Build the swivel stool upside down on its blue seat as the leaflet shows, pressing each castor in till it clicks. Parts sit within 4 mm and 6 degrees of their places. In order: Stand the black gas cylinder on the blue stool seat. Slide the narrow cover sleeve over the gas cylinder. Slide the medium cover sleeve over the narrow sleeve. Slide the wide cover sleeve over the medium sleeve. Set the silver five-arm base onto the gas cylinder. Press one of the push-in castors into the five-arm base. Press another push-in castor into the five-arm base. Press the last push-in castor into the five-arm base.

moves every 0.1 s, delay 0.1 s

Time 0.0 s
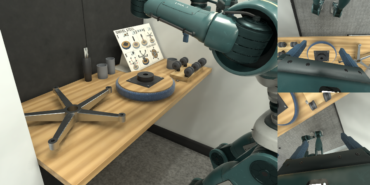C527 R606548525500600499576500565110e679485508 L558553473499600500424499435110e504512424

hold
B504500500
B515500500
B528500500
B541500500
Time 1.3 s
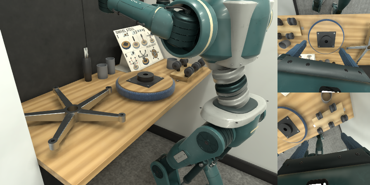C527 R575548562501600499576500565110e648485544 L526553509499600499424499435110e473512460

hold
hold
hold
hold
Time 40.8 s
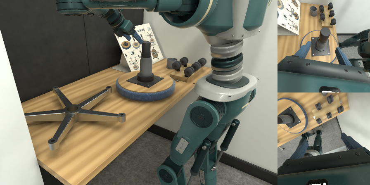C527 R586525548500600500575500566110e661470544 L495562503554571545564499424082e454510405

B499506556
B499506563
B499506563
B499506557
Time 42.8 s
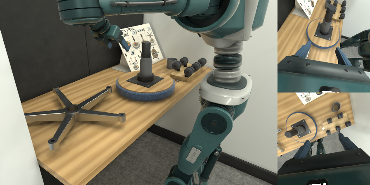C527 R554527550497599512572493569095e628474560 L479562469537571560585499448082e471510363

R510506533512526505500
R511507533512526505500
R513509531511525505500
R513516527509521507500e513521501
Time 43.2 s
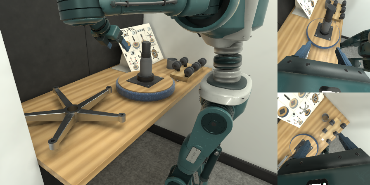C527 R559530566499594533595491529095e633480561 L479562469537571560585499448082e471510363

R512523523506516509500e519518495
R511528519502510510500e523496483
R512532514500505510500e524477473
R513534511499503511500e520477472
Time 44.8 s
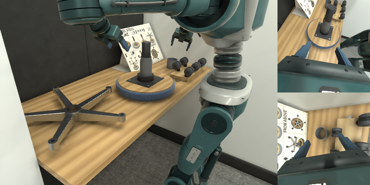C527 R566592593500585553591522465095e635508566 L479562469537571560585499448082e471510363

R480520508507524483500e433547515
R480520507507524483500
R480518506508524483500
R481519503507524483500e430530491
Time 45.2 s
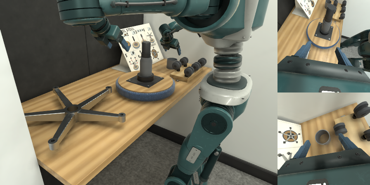C527 R558600597536575555578508438095e607529572 L479562469537571560585499448082e471510363

R482517503506521485500e432517488
R483514503505518488500e438511484
R487510502504514491500e453510483
R492506501503509494500
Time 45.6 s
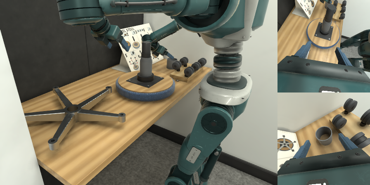C527 R549608598570557543552500415095e577539567 L479562469537571560585499448082e471510363

R497503500
R499502500500501500500
hold
hold
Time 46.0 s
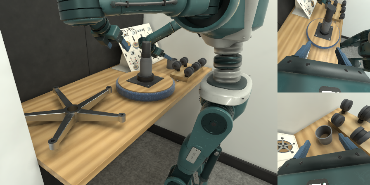C527 R547610599575553539547499412095e569541563 L479562469537571560585499448082e471510363

R504503502
R509506504
R516510507
R521514510
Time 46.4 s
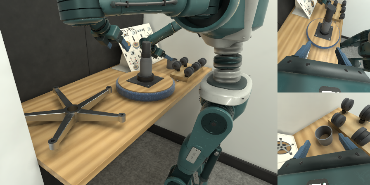C527 R550612600575553540547499412095e570542563 L479562469537571560585499448082e471510363

R523516511500500501500
R522515511
R517511509
R511507506
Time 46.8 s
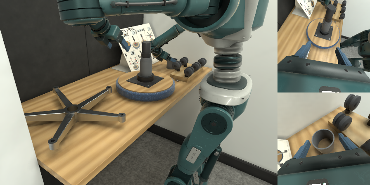C527 R560618605575554539547500412095e575543564 L479562469537571560585499448082e471510363

R505504502
hold
hold
R499500500499500500467
hold
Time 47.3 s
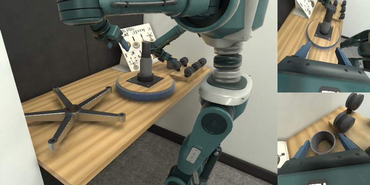C527 R562620606574554540547500412095e577544564 L479562469537571560585499448082e471510363

hold
hold
hold
hold
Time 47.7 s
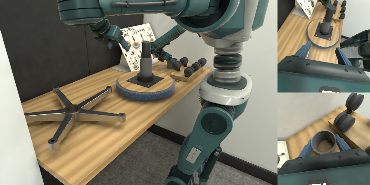C527 R562619606574554539547499412071e577544564 L479562469537571560585499448082e471510363

hold
hold
R500495500
R500490500
R500483499500500501500
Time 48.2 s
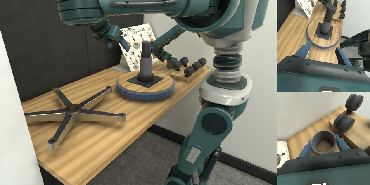C527 R562618606574554539547499412071e577544565 L479562469537571560585499448082e471510363

R499477498501502502500
R494479494501506505500
R489488489501510509500
R483500484502514515500
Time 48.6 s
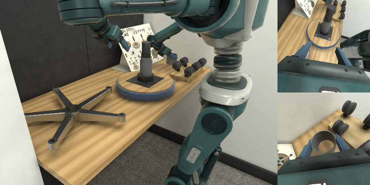C527 R560610604573559535542503409071e581539568 L479562469537571560585499448082e471510363

R478511479502518519500
R475516476502521521500
R473516475502522522500
R472511474501523521500
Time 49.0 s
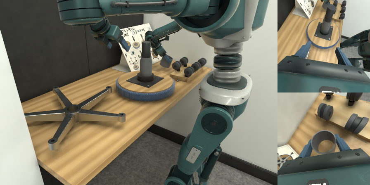C527 R550614594561577518511514402071e582539568 L479562469537571560585499448082e471510363

R472504473500524519500
R472494471498525517500
R471485469496526515500
R471480467494527514500
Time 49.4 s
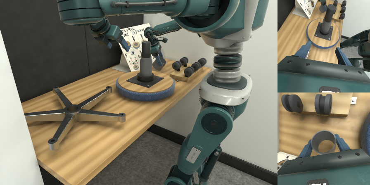C527 R537614581540592498470510405071e584540568 L479562469537571560585499448082e471510363

R471477467493528513500
R473473467492528511500
R475469466491528509500
R477464464488528507500
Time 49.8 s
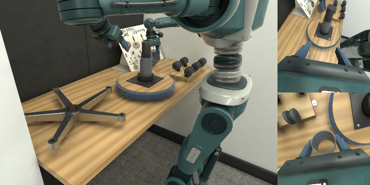C527 R524602566516596475433492426071e588539569 L479562469537571560585499448082e471510363

R480459464486527504500
R481457464485527502500
R482455464484526501500
R486453464484524500500
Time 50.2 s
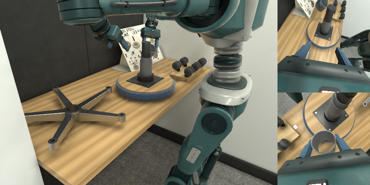C527 R516587552498590456412478458071e592538570 L479562469537571560585499448082e471510363

R489451464484522498500
R494448465484519496500
R498447466484516494500
R500449466484514493500
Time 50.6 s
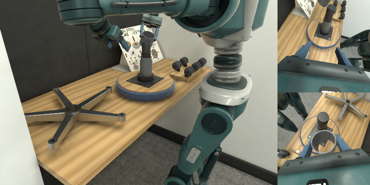C527 R512561534482576437403476500071e595536571 L479562469537571560585499448082e471510363

R500455467484513493500
R497470469484513493500
R494486473484513493500
R493501479487511494500
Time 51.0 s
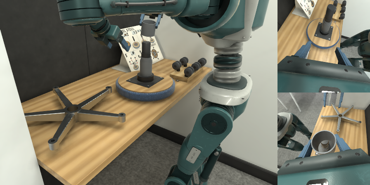C527 R511545520475562425403490524071e595534572 L479562469537571560585499448082e471510363

R493510485490508495500
R495510491494505497500
R497507496497503499500
hold
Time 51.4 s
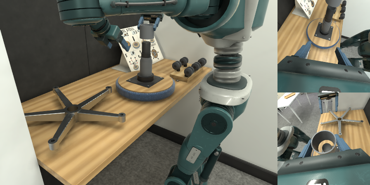C527 R509548514471553421406501535071e596537570 L479562469537571560585499448082e471510363

R500501500
R500501500
hold
hold
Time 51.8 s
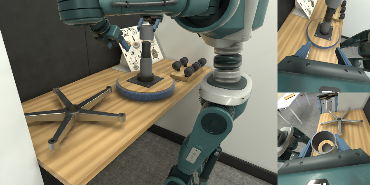C527 R508549514470553421407501536071e596538570 L479562469537571560585499448082e471510363

hold
R501501499
R501502498
R501503498
R500505498501500500500
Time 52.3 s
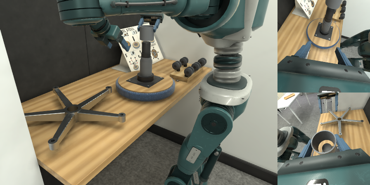C527 R509549514470553421407501536071e597538570 L479562469537571560585499448082e471510363

R500511499
R500518499
R500528500
R500536500
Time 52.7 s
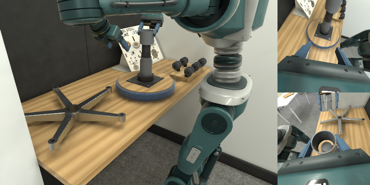C527 R509556513470554421407500535071e597539570 L479562469537571560585499448082e471510363

R500538500
R500537500
R500529501
R500519500
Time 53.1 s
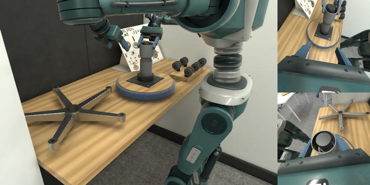C527 R509572513470553421407501536071e599545567 L479562469537571560585499448082e471510363

R500512500
R500507500
R500504500
hold
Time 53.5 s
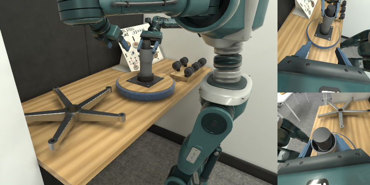C527 R508576513470554421407500536071e599547566 L479562469537571560585499448082e471510363

hold
R500498500
R500494500
R500493500
R500495500
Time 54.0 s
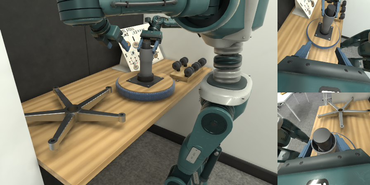C527 R508575513470554421407500536071e599546566 L479562469537571560585499448082e471510363

R500500500
R500505500
R500507500
R500506500
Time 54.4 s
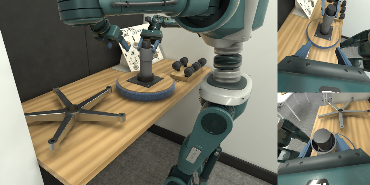C527 R509575513470554421407500536071e599546566 L479562469537571560585499448082e471510363

R500504500
hold
hold
hold
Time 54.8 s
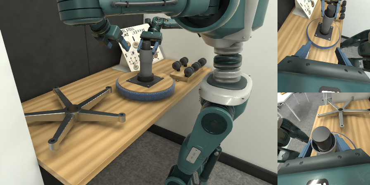C527 R508577513470554421407500536071e599547566 L479562469537571560585499448082e471510363

R501509500
R501521500499500501500
R500533500
R499540500500500500500
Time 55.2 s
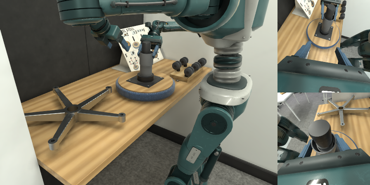C527 R509583513470553421407500536071e600549565 L479562469537571560585499448082e471510363

R500533500
R500520500
R500511500
R500506500
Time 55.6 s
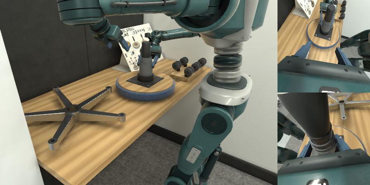C527 R508596513470553421407500536071e599554562 L479562469537571560585499448082e471510363

R500502500
hold
hold
R500501500500500500518
hold
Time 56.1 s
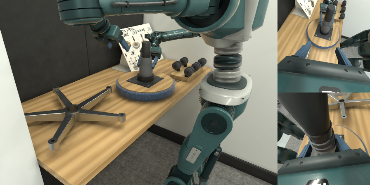C527 R508597513470553421407500536072e598554561 L479562469537571560585499448082e471510363

hold
hold
hold
hold
R502498504 L496504498499500501518
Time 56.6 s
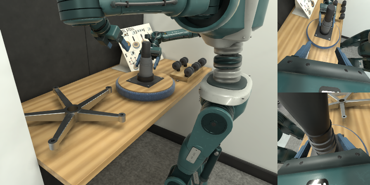C527 R508597513470553421407500536089e598554561 L479562469537571560585499448082e471510363

R504496509 L491509494497500502500
R506493517 L484516489493501504500
R509490525 L476524484490501506500
R512486531 L468531480488501508500
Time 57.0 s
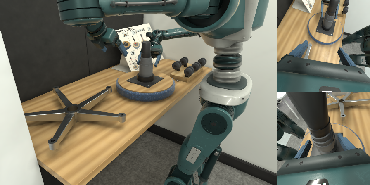C527 R511594519470553421407500536089e600552563 L474567466535577554585499447100e471510364

R516486535 L463536476486501509500
R522488537 L461537475485501510500
R528491537 L460537474485502510500e494498513
R536494536 L460537474485502510500
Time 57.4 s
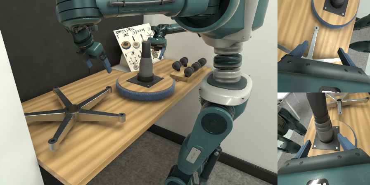C527 R519589535470553421407500536089e607545566 L457583455524590536584499445100e469511367

R542497536 L460536474485501511500
R546499536 L460536474485501511500
R547499536 L461534475485501510500
R547500536 L466530478487501509500
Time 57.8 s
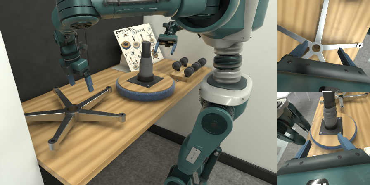C527 R538587551469553421407500536089e619536568 L440599443510599513582499443100e466513374

R546500536 L472525482490501507500
R542500532 L481517488493501505500
R535500526 L488509493496500503500
R524500518 L495505497498500502500
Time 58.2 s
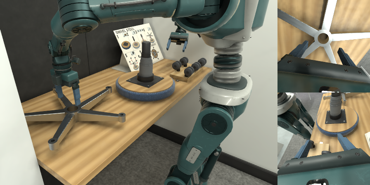C527 R557587566469553421407499536089e627526568 L429609436502600500581498442100e464516381

R514500511 L499502499
R507500505
hold
hold
